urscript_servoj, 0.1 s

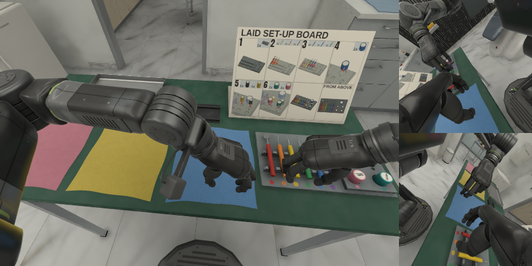R joints 46 78 -37 135 105 -68 -29, 292 -210 127, 2 0 -100, 17 99 0, 43, tips 14 17 124, 24 76 125, 6 76 126, -10 41 66, -22 39 59. L joints 87 30 -84 131 81 -59 13, 267 -35 117, -1 0 -100, -1 100 0, 45, tips 15 -17 125, 24 -76 125, 6 -76 125, -10 -40 66, -21 -40 59. Torso joints 282. Base. Head 6 49. Camera 93 6 516, 62 7 -78, 10 -100 -1
servoj([0.8113, 1.3536, -0.6442, 2.3631, 1.8382, -1.1875, -0.5021]) # right
rq_move(140) # right
set_thumb([0.014, 0.017, 0.124]) # right
set_index([0.024, 0.076, 0.125]) # right
set_middle([0.006, 0.076, 0.126]) # right
set_ring([-0.010, 0.041, 0.066]) # right
set_little([-0.022, 0.039, 0.059]) # right
servoj([1.5229, 0.5302, -1.4693, 2.2864, 1.4153, -1.0277, 0.2182]) # left
rq_move(136) # left
set_thumb([0.015, -0.017, 0.125]) # left
set_index([0.024, -0.076, 0.125]) # left
set_middle([0.006, -0.076, 0.125]) # left
set_ring([-0.010, -0.040, 0.066]) # left
set_little([-0.021, -0.040, 0.059]) # left
set_torso([0.282])
set_base([0.000, 0.000, 0.0000])
set_head([0.0983, 0.8501])

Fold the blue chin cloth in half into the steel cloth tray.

servoj([0.8145, 1.3473, -0.6464, 2.3677, 1.8225, -1.1838, -0.4739]) # right
rq_move(136) # right
set_thumb([0.015, 0.016, 0.124]) # right
set_middle([0.006, 0.077, 0.126]) # right
set_little([-0.021, 0.039, 0.059]) # right
servoj([1.5239, 0.5381, -1.4688, 2.2925, 1.4068, -1.0302, 0.2363]) # left
rq_move(132) # left
set_thumb([0.015, -0.016, 0.125]) # left
set_index([0.024, -0.077, 0.125]) # left
set_middle([0.006, -0.077, 0.125]) # left
set_little([-0.021, -0.040, 0.060]) # left
set_base([0.000, 0.000, 0.0001])
set_head([0.1006, 0.8489])
